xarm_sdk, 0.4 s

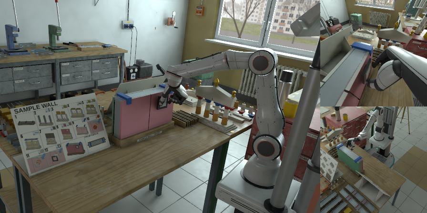R 672 -68 208, 48 -2 -88, -11 -99 -4, 31, tips 22 30 177, 22 102 178, 9 62 105, -14 57 94, -31 56 84. Base. Camera -182 1142 759, 55 -75 -36, -78 -62 9
arm.set_servo_cartesian([672.0, -68.2, 208.1, -177.4, -28.8, -7.4])
arm.set_gripper_position(192)
arm.move_thumb(21.5, 29.5, 176.6)
arm.move_index(21.8, 101.7, 177.7)
arm.move_middle(9.1, 61.6, 105.4)
arm.move_ring(-13.8, 56.8, 94.0)
arm.move_little(-30.6, 55.6, 84.2)
base.move(0.0, 0.0, 0.0)

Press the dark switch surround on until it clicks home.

arm.set_gripper_position(70)
arm.move_thumb(22.7, 50.1, 173.5)
arm.move_index(23.3, 83.9, 174.5)
arm.move_middle(9.2, 61.6, 102.8)
arm.move_ring(-13.8, 57.1, 90.8)
arm.move_little(-30.1, 55.6, 81.8)
base.move(0.1, 0.0, 0.0)
